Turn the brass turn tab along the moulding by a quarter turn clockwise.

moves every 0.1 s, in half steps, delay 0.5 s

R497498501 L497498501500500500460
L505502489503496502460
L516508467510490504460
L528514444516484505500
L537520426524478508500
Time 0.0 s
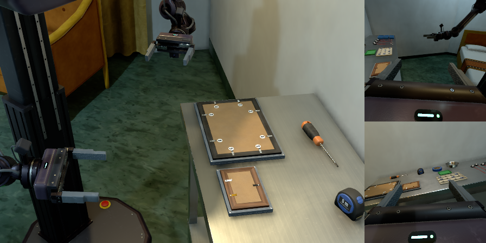C536 R461661423600507502501507400110e343595427 L491655544475507403403502525110e494569622

L542524418527476510460
L544524419527474510460
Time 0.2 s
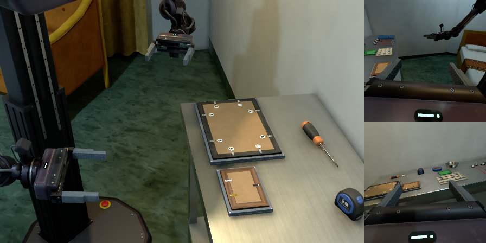C536 R461661423600507502501507400110e343594427 L491655543475507403403502525110e494569622

L543524421525474509460
L542526422527474510473
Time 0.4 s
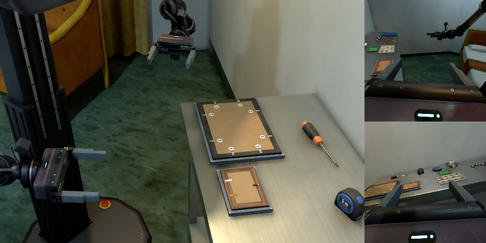C536 R461661423600507502501507400110e343594427 L494657538480511403402499520108e495569621

L542526422527474510500
L543528423527474510500
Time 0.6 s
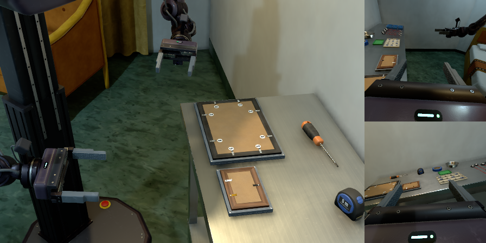C536 R461661423600507502501507400110e343594427 L498659529488520403401494511079e495569621

L543530423527474510500
L543530423527474510500
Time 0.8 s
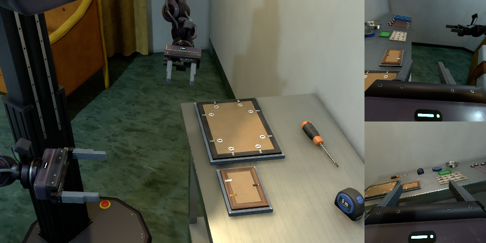C536 R461661423600507502501507400110e343594427 L504662520497529404401490500050e496571620

L541532424527474510500
L540534426527476510500
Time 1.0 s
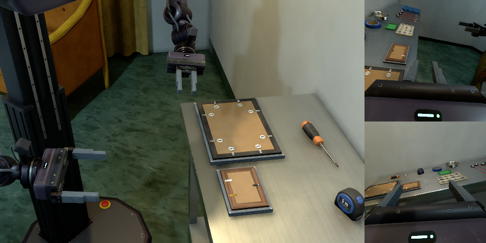C536 R460661423600507502501507400110e343594427 L508665511505538408402486489030e495575619

L539536430527476510500
R499500502 L539538430527474510500
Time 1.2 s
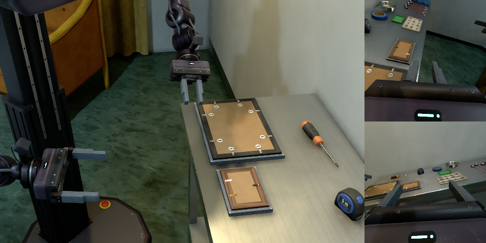C536 R460661423600507502501507400110e343594427 L513669502512548413404484478030e494581617

L538542432525474509500
L538544432525474509500
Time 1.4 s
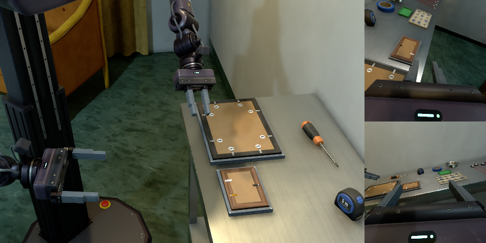C536 R460661423600507502501507400110e343594427 L518672493518557420407483467030e494589612

L536548435527474510500
L534550439527474510500
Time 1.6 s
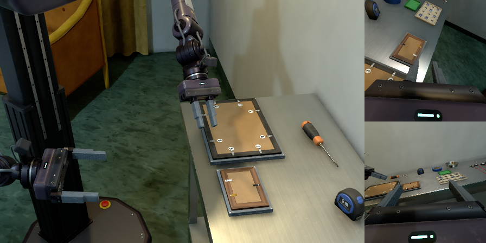C536 R460661423600507502501507400110e343594427 L524678482524567430413484454030e494601601

L527552446524476510500
L523550456521478508500
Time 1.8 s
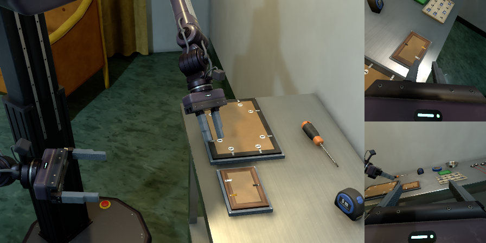C536 R461661423600507502501507400110e343594427 L527681476527573437417485446030e494605595

L516542470516484505500
L509532482511488505500
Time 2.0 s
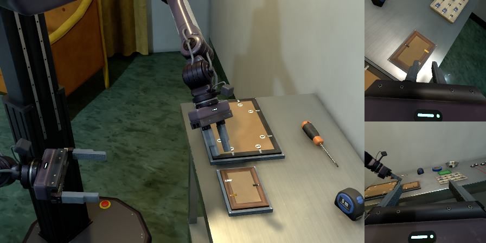C536 R461661423600507502501507400110e343594427 L532687468530580448423488437030e495611583

L504518493508492503500
hold
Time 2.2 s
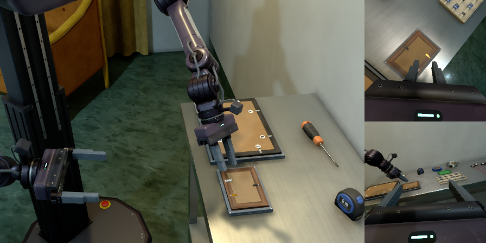C536 R461661423600507502501507400110e343594427 L536695460532587462432493427030e495616562

hold
L500500504
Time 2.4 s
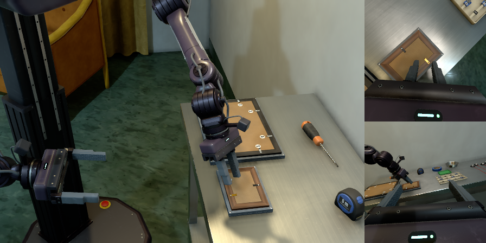C536 R460661423600507502501507400110e343594427 L538699456532589468436495423030e494616556

hold
hold
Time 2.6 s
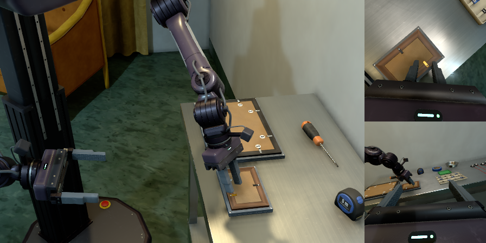C536 R460661423600507502501507400110e343594427 L538702454531591473439498421030e494615548

hold
hold
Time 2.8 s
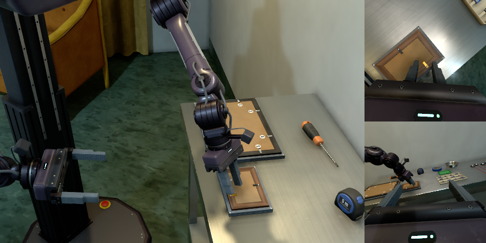C536 R460661423600507502501507400110e343594427 L539702454532591474440498420030e494615546

L500496504
hold
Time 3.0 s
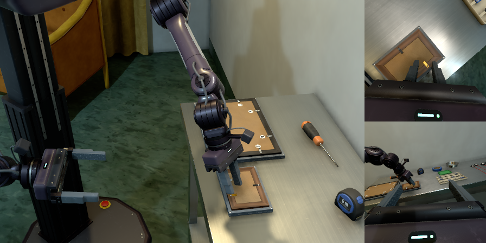C536 R460661423600507502501507400110e343594427 L539702455532591474440498420030e494615546

hold
hold
L503510495
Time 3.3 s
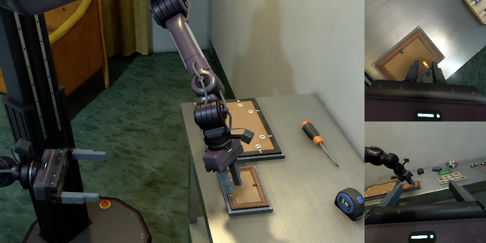C536 R460661423600507502501507400110e343594427 L539702454532591474440498420030e494615546

L504522486
L503520488
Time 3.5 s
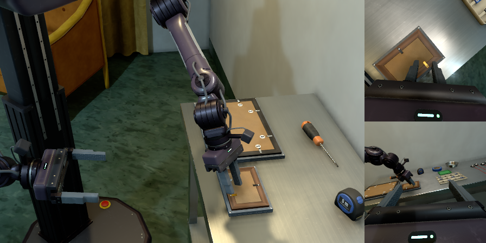C536 R460661423600507502501507400110e343594427 L539702455532591474440498420030e494615546

L502514494
L498506499
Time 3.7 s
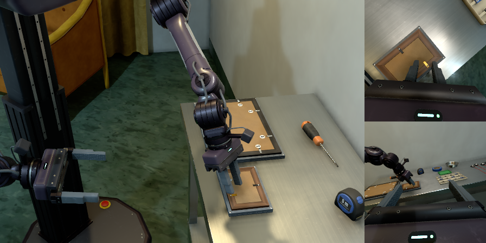C536 R460661423600507502501507400110e343594427 L539702455532591474440498420030e494615547

L496500495497500501500
L497500493
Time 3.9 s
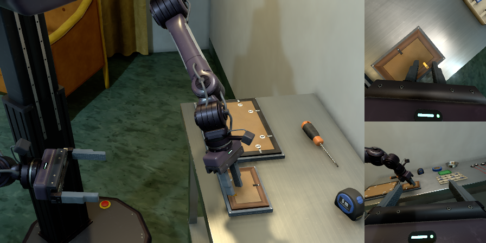C536 R460661423600507502501507400110e343594427 L539704453532591474440498420030e494615545

L500500493
L501500491
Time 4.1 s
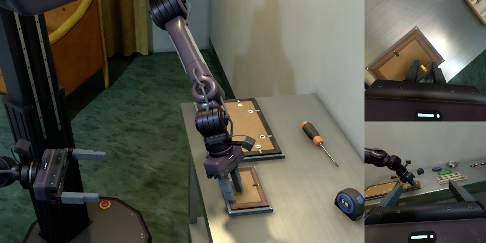C536 R460661423600507502501507400110e343594427 L540706452532591474440498420030e493614541

L499500490
L495500492
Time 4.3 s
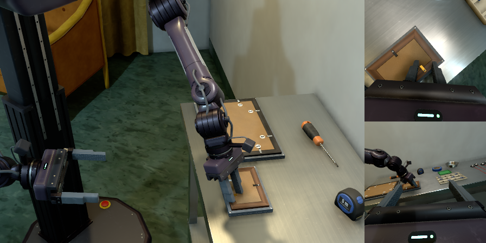C536 R460661423600507502501507400110e343594427 L539707451532591474440498420030e493614540

L492500495
L490500496
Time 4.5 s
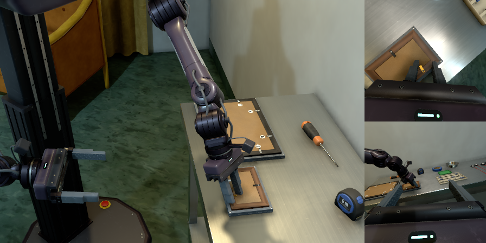C536 R460661423600507502501507400110e343594427 L539707450531591473440497420030e493613539

L490500496
L492500497
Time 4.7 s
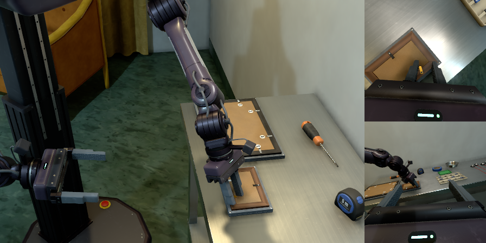C536 R460661423600507502501507400110e343594427 L539707449532591473440497420030e493613537

L491498499
L493494500
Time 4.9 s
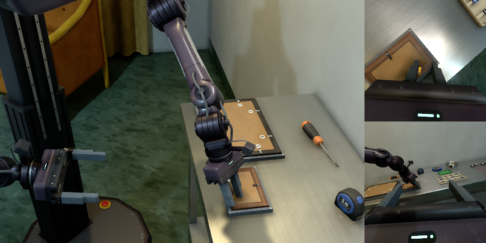C536 R460661423600507502501507400110e343594427 L539707448532591473440497420030e492612536

L498488503
L500472504e500504512
